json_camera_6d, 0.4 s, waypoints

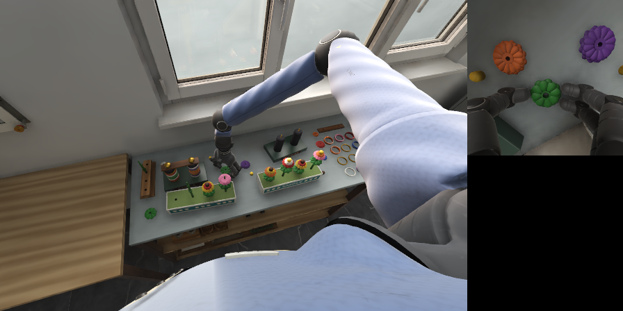R -44 79 1048, 0 57 82, 86 41 -29, 52, tips 0 -37 161, 15 37 163, -15 37 163. Base. Head -15 55. Camera 1652, 0 -57 -82
{"arm": {"position": [-0.044, 0.079, 1.048], "rotation": [0.503, -0.709, 0.494, 0.864, 0.414, -0.286], "gripper": 0.052, "thumb": [0.000, -0.037, 0.161], "index": [0.015, 0.037, 0.163], "middle": [-0.015, 0.037, 0.163]}, "base": [0.000, 0.000, 0.000], "head": [-0.262, 0.960]}

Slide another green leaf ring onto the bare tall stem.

{"arm": {"position": [-0.044, 0.081, 1.051], "rotation": [0.503, -0.710, 0.494, 0.864, 0.416, -0.282], "gripper": 0.042, "thumb": [0.000, -0.033, 0.158], "index": [0.015, 0.032, 0.160], "middle": [-0.015, 0.032, 0.160]}, "base": [0.000, 0.000, 0.000], "head": [-0.260, 0.959]}
